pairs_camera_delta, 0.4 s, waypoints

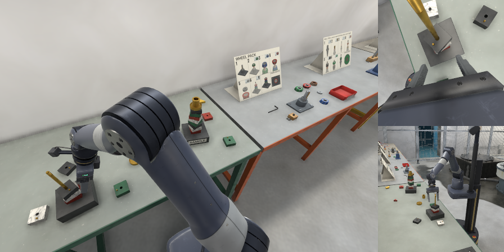R -395 203 618, -37 77 52, -42 -64 64, 75. Base. Camera 705, 0 -71 -70

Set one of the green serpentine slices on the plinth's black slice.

position x=+44 y=+15 z=+8 rotation rx=+0.2 ry=+22.9 rz=+19.5 | base forward=+0 left=+0 turn_left=+0.0
